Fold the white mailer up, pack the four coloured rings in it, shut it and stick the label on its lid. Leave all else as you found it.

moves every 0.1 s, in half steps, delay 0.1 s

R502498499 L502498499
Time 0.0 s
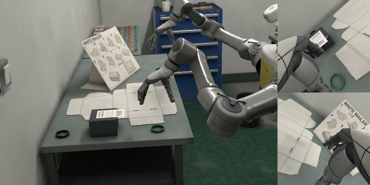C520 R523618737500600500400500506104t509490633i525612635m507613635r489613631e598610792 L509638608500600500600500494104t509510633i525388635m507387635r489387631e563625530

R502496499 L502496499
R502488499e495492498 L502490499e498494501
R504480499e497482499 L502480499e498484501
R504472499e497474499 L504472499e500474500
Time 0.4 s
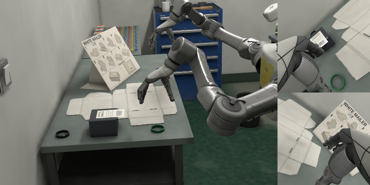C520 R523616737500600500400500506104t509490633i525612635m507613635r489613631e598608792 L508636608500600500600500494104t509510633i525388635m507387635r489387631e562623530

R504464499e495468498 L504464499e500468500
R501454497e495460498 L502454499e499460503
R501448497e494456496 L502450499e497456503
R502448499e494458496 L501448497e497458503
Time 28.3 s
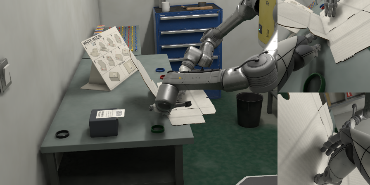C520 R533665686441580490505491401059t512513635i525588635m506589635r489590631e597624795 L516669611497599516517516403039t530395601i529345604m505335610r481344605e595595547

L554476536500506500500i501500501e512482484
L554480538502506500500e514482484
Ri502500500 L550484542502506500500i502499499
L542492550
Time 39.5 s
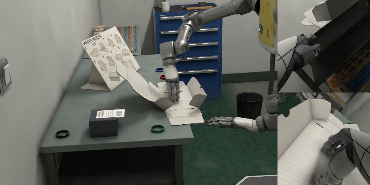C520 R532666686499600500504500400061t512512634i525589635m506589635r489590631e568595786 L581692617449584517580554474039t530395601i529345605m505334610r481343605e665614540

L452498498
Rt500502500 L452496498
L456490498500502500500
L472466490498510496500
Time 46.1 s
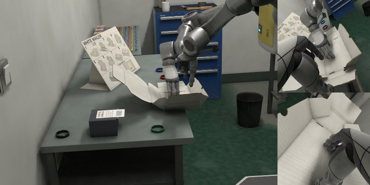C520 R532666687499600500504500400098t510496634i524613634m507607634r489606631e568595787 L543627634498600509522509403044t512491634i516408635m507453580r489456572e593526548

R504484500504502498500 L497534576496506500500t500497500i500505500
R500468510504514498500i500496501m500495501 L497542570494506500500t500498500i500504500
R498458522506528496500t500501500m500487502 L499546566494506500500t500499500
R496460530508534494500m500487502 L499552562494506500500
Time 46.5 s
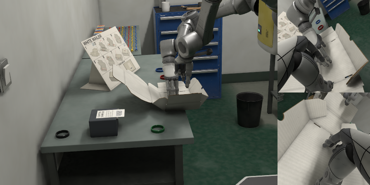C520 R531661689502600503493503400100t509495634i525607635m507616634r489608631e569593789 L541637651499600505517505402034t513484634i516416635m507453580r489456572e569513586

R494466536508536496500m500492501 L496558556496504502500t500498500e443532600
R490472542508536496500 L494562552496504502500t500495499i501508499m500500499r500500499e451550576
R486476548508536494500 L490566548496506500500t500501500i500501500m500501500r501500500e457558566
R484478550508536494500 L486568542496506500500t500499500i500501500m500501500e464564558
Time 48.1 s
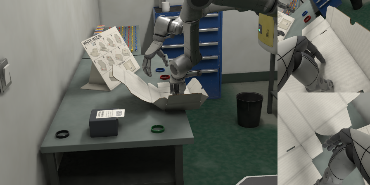C520 R514644730526596511412529462096t510495634i525607635m507608635r489608631e577581805 L537666669500600500510500401030t513482634i516418635m507453581r489456571e553535613

R482536526508534496500 Li499496501
R490526516506522498500 Li499495501
hold
Li499494501
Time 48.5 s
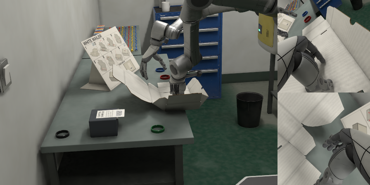C520 R511650735531595510407532481096t510495634i525607635m507608635r489608631e576584803 L537666669500600500510500401029t513481633i516419635m507453581r489456571e553535612

R502500498
Li499494500
Li499493500
R500506500
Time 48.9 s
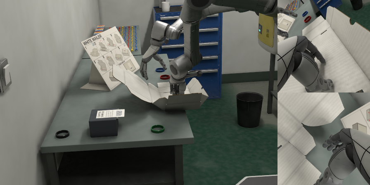C520 R511650735530595510407532481096t510495634i525607635m507608635r489608631e576584803 L537666668500600500510500401030t513481633i516418635m507453581r489456571e553535612

R500522500e496506494 Lt500501501
R502534494498500500500 Li499493501
R504532486496502498500
R506524478492504498500 Li499493501
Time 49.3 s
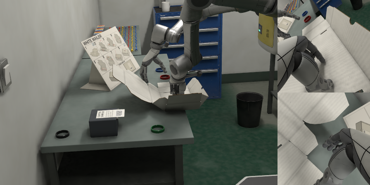C520 R511656734531595509407532481096t510495634i525607635m507608635r489608631e576586802 L537666668500600500510500401030t513481634i516418635m507453581r489456571e553535612

R506514468488504498500 Lt500501500i499492501
R514502470486502504500
R532490482486496516500
R546482494488490522500 Lt500501500i499491501
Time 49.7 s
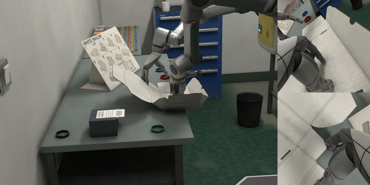C520 R514657728527596499406526479097t510495634i524608635m507608635r489608631e580591804 L537666668500600500510500401030t513481634i517417635m507453581r489456571e553535612

R552476496490482520500 Lt500502500
R550476488492476518500 Li499491500
R542480478494474518500i502498501 Lt500501500
R532486468494472516500i502498501 Lt500499500i499490500
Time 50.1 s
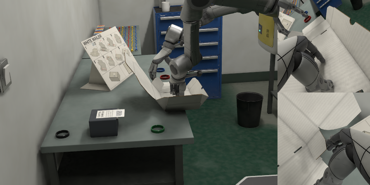C520 R523653726514599496407511465096t510495634i524608635m507608635r489608631e587591811 L537666668500600500510500401031t513483634i516418635m507453581r489456571e553535612

R520494460492472514500
R508500456492472510500 L502510498
R496504452496470506500
R490506458498474502500e468494476 Li499490501
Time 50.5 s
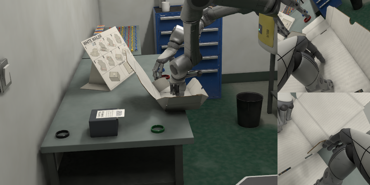C520 R526652716505600493418500443095t510495634i525605636m507608635r489608631e588593810 L537666668500600500510500401031t513482634i516417635m507453581r489456571e553535612

R492502478e478490486
R502492498i501502500
R510476514500500500500
R512464522i500502499
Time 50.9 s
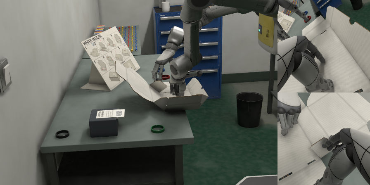C520 R526650715505600493421500439096t510495634i526606636m507608635r489608631e587590810 L537666668500600500510500401031t513482634i516417636m507453581r489456571e553535612

R512460524 Li499490500
R520468536500500500500
R533488562498502504500
R547506584498506508500
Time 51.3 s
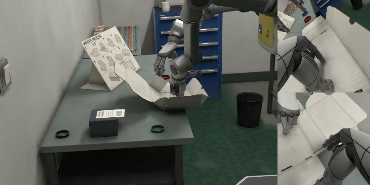C520 R529644721504600493421499439096t510495634i525607635m507608635r489608631e590585815 L537666668500600500510500401031t513482634i516416635m507453581r489456571e553535612

R553514590498506508500
R555520588496506508500
R557524584496506510500
R559530578496508510500
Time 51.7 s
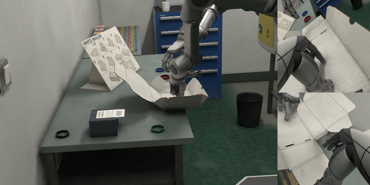C520 R542648743496599490418491443096t510495634i525608635m507608635r489608631e617578830 L537666668500600500510500401031t513482634i516417635m507453581r489456571e553535612

R561538575496508512500
R565544569496508512500 Lt500501500i499489501
R569550561496510514500
R574556547496512516500
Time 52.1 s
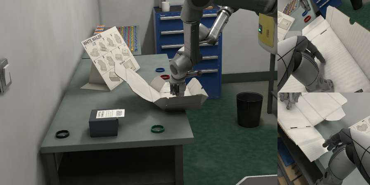C520 R555657758485598487416481449096t510495634i525608635m507608635r489608631e642580835 L537666668500600500510500401031t513482634i516417635m507453581r489456571e553535612

R578564535494512518500
R580568515494514522500
R580566489492518526500 Lt500499500
R572556459492520528500
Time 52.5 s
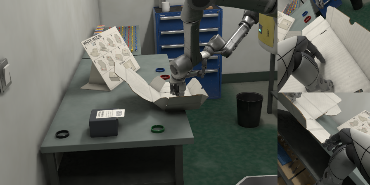C520 R572670761468593484416464459096t510495634i525608635m507608635r489608631e678604823 L537666668500600500510500401031t513483634i516417636m507453581r489456571e553535611

R561540431492520528500
R545522412492520526500
R531502402492518526500
R525486402492516526500 Li499489500
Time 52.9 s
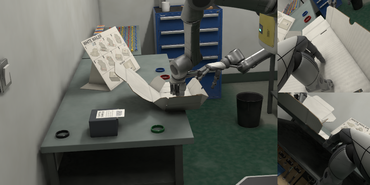C520 R582675743447583485421445474096t510495634i525608635m507608635r489608631e708630782 L537666668500600500510500401031t513482634i516417636m507453581r489456571e553536611

R521476408490518528500
R515476430490516524500
R506486466
Lt500501500
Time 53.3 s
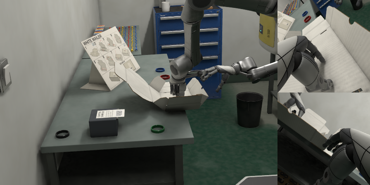C520 R584670729433573487428432485096t510495634i525608635m507608635r489608631e718634745 L537666668500600500510500401030t513481634i516415635m507453581r489456571e553536611

R500502504 Li500491500
Lt500502500
R492500500500500500500 Li500490500
R476502500 Lt500501500
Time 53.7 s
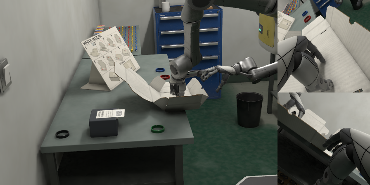C520 R583670729433573487428432485096t510495634i525608635m507608635r489608631e718634744 L537666668500600500510500401031t513482634i516416635m507453581r489456571e553536611

R464504500
R462506500 Li499491501
R460494502500496494500 Lt500498500i500500501m500500499
R454468504504490482500 Lt500491499i500508500m500500497r500500497
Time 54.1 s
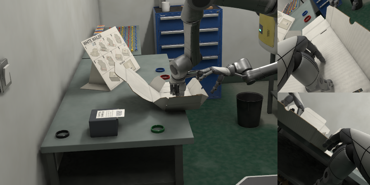C520 R575670729435575486427433484096t510495634i525608635m507608635r489608631e709640752 L537666668500600500510500401031t513482634i516416635m507453581r489456571e553536612

R450456506506484476500 Lt501485498i501514498m500500496
R450460506506476478500 Lt500490499i501512499r500500497
R450466498506468482500 Lt499507501i500499500m500500502r500500502
R452468484508466484500 Lt498512501i500494501
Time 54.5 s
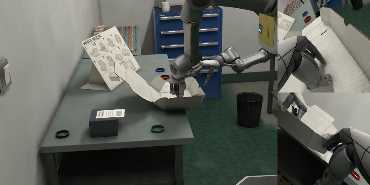C520 R565663730449584481422445471096t510495634i525608635m507607635r489608631e687638789 L536666670500600500510500401016t515470633i517422635m507453577r489456568e553536612

R460470470510468484500 Li499492501
R472476464510468484500i500501500 Lt499508500i500493501
R484484458506468488500 Lt499505500i500494501
R498494452502472494500 Lt500502500
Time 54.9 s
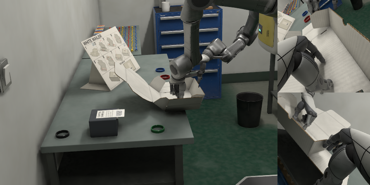C520 R558659723464590476426457448096t510495634i524606635m507607635r489608631e653625814 L537666668500600500510500401031t513482634i517417635m507453580r489456571e553535612

R504500458500480498500i501501500 Lt500500501i499495501
R504500478500490500500 Lt500499500i499494501
R504496510i501502500 Lt500498500
R508488554
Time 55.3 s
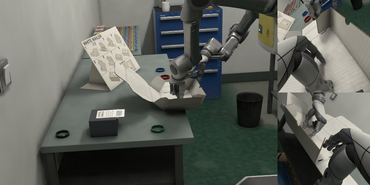C520 R559658717469591473432459440096t510495634i525607636m507607635r489608631e641622817 L537666668500600500510500401032t513483634i516418635m507453580r489456571e553535612

R503486578498494500500 Li499494501
R491490574496486502500i500499500 Li499493501
R479494560494478504500
R470498542494472504500
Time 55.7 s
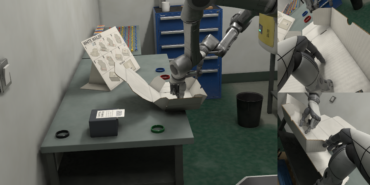C520 R558656732470590469437457436096t510495634i525608636m507607635r489608631e646607826 L537666668500600500510500401030t513482634i516418635m507453580r489456571e553535612

R464502532492468504500
R462502530492468506500 Li500492501
R464500530492470506500
R464500530492468504500
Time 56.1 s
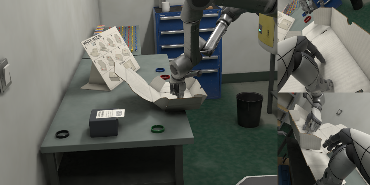C520 R550656739475587457456450425096t510495634i525607636m507607635r489608631e633591831 L537666668500600500510500401030t513482634i516418635m507453580r489456571e553535612

R464506526492470504500
R466518520494472504500
R476532506496478502500 Li499491500
R486540486
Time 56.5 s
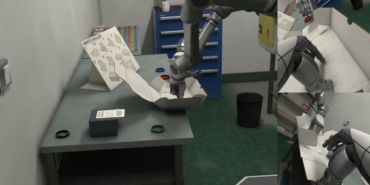C520 R543659744483583447475445421096t510495634i525607636m507607635r489608631e619585829 L537666668500600500510500401030t513482634i517418636m507453580r489456571e553535612

R496536468
R502518458500500500500 Li499490501
R504504462
R502498478
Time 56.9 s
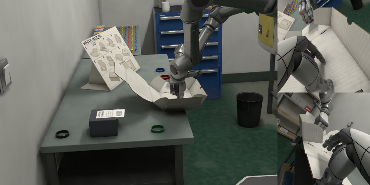C520 R542666737484583446477444420099t509492633i525607636m507607635r489608631e613593825 L537666668500600500510500401030t513482634i516417635m507453580r489456571e553535612

hold
Rt501506502
Rt501507502
R500484492502498500500t501508502 Li499489500
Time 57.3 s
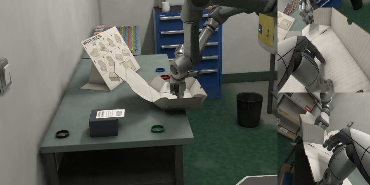C520 R542665737484583447476444420101t509490632i525607636m507607635r489608631e613593825 L537666668500600500510500401030t513482634i516418635m507453580r489456571e553535612

R500456490504496500500t501509502
R502434484504492498500t501510502
R502426478506490498500t502511502 Li499488501
R494430470508490498500
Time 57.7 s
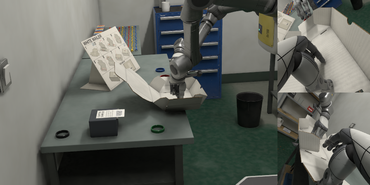C520 R542655735487585449479447418098t509493633i525607636m507607635r489608631e611586826 L537666668500600500510500401030t513482634i516417635m507453580r489456571e553535612

R480438462510490498500t501508502
R470446454512490496500
R466454446514490496500
R467462442518490496500t500502501 Li500489500
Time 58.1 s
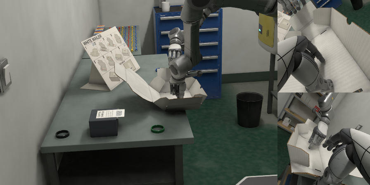C520 R537642725493590457485457411091t510500635i525607636m507607635r489608631e598572822 L537666668500600500510500401031t513482634i516416636m507453580r489456571e553535611

R469468438520490496500t500500501
R469474436520490498500t500499500
R469480432520492498500t500499499
R473486430522494498500t500499499
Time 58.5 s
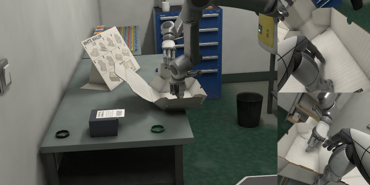C520 R530637712498596471491471405093t510499635i525607636m507607635r489608631e580560810 L536666668500600500510500401031t513482634i516416635m507453580r489456571e553535612

R485490426524496498500t500498499
R495492438520498498500t500499499
R498494470
R500498508496500502500t500501500 Li499489501
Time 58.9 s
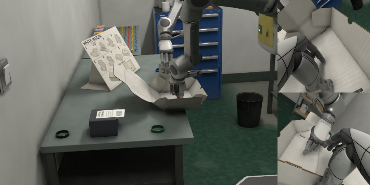C520 R527636700500599484492484402097t509495633i525607636m507607635r489608631e569550798 L536666668500600500510500401031t513481634i516416635m507453580r489456571e553535612

R498504550484502502500 Lt500501501
R495510576476504502500 Lt500502501
R495514582474506504500 Lt500501500i499490500
R495522578474508504500 Li499490500
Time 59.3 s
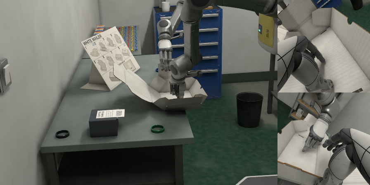C520 R526637713497595470490470405096t510495633i525607636m507607635r489608631e580562810 L537666668500600500510500401031t513482634i516417636m507453580r489456571e553535612

R495530574474510504500
R493538570476512504500 L502508498
R493546566478512504500 L502502498
R498542552482510504500t500499500 L502496498
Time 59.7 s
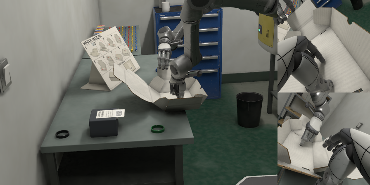C520 R525644726492589455485455412096t510496634i525607636m507607635r489608631e590573818 L537666668500600500510500401032t513482634i516415636m507453580r489456571e553535612

R500522526 L502490500i500494500
L500472488500502500500i501502500
L496444464506506498500i501508500
L490428448510510496500i501509500e548554284
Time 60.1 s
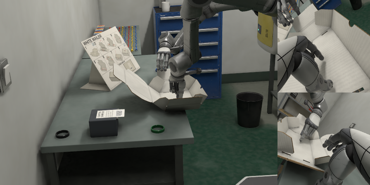C520 R524648732490586450482449416097t509495633i525607636m507607635r489608631e596581820 L536661667500600500509500400036t513483634i516408636m507453580r489456571e554532610

L479424436510510496500e568594277
L469424430510512496500e573598325
L464428434514516494500e561586384
L458436442518518492500
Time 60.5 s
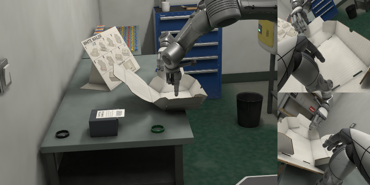C520 R524648731490586451482450415097t509495633i525607636m507607635r489608631e596581820 L531645654503600507500507400032t513483634i517416636m507453580r489456571e566545569

L452448446520522490500
L450464452522524488500
L456486460524526488500
L468512468524526490500
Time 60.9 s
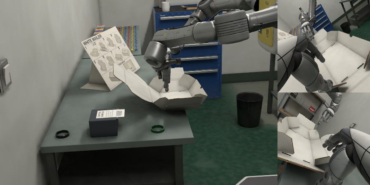C520 R524648731490586451482449416097t509495633i525607636m507607635r489608631e596581820 L520635643512597521484523404032t513483634i517416636m507453580r489456571e572559560

L484544474522524490500
R504498500 L498554480518520492500e484584538
L504532490510512496500e490554526
hold
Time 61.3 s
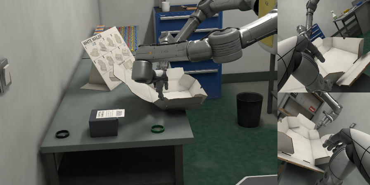C520 R524648731490586451482450416097t509495633i525607636m507607635r489608631e596580820 L518643638523592533471538412032t513483634i517416636m507453580r489456571e569575566

hold
hold
hold
hold
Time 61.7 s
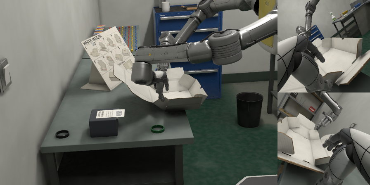C520 R524648731490586451482449416097t509495633i525607636m507607635r489608631e596580820 L518643638523592533470538413032t513483634i517416636m507453580r489456571e569577567

L502500498
hold
hold
hold
L504510502500498498500t500501500i500504499
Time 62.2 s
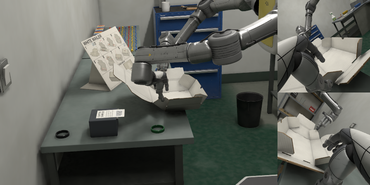C520 R524648731490586451482449416097t509495633i525607636m507607635r489608631e596581820 L518644638523592532470538413032t513483634i517416636m507453580r489456571e569577567

L506522506500496496500t500499500i499506499
L508528508t500498500
L510526508t501496500i500504500
L510526508i500504500
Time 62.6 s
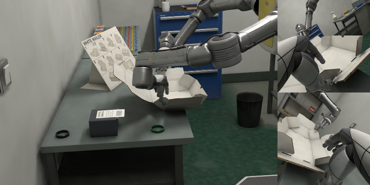C520 R524648731490586451482449416097t509495633i525607636m507607635r489608631e596581820 L519649640524591533473539412028t513482634i516421635m507453580r489456571e569580568

L510522508t500496500
L508514506t501496500i500504500
L504506502t501496500i500504500
L502504498t501496500
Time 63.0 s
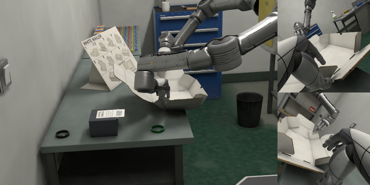C520 R524648731490586451482449416097t509495633i525607636m507607635r489608631e596581820 L520653641524591533473539412022t514477634i516425635m507453580r489456571e569583568

L502502498t501496500i500504500
Lt501496500i500504500
Lt501496500i500504500
Lt501496500i500504500
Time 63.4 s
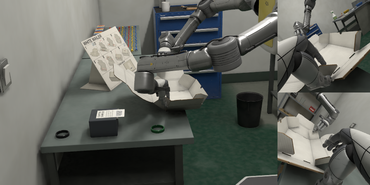C520 R524648731490586451482449416097t509495633i525607636m507607635r489608631e596581820 L520654641524591533473539412015t515472634i516429635m507453580r489456571e569584569

Li500504500
Lt500496500i500504500
R502496494 Li500504500
R504478476508496498500 Lt501496500i501504500
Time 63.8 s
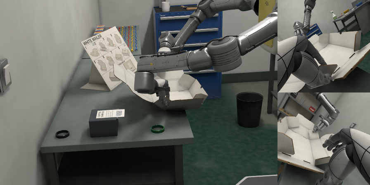C520 R524648731490586451482449416097t509495633i525607636m507607635r489608631e596581820 L520654641524591533473539412008t516468634i517434635m507453580r489456571e569584569

R504460456516490496500 Lt501496500i501504500
R506454442520488498500 Li501504500
R512460442518490498500t500501500 L504500498498498502500t500497500i500504500
R512472460512494498500 L512498508490490508500t501497500i500504500
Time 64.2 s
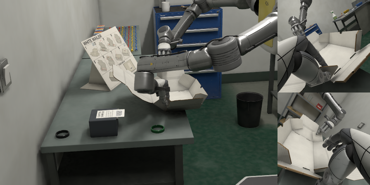C520 R525640720495592462488461409097t509494633i525607636m507607635r489608631e587569816 L520654641524592532473538412001t516464634i518439636m507453580r489456571e569583568

R508486478508496498500 L522496518480482514500t500496500i500505500e510456470
R506492488 L526494520474480516500t501496500i501505500
R506494490504498500500 L524496520474478516500t500493498i501507497m500500499
R506496488504498500500 L522500522476476516500t502481493i504517491m500500497r500500497
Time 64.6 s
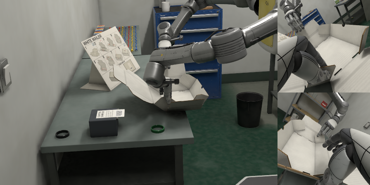C520 R527638717496594466489466407096t510495633i525607636m507607635r489608631e584565814 L524654645510598517484519403000t517461634i518445635m507453580r489456571e571572562

R504494486504498500500t500500501 L520504522478474514500t504470485i506527483m500500497
R504494486504498500500 L520506522480472514500t504467484i503529482m500500497r500500497e482426518
R506496486504498500500t500501501 L518506522482472514500t504467483m500500497r500500497e474410536
R506496490 L514506518488476512500t505467484m500500497r500500497e470418550
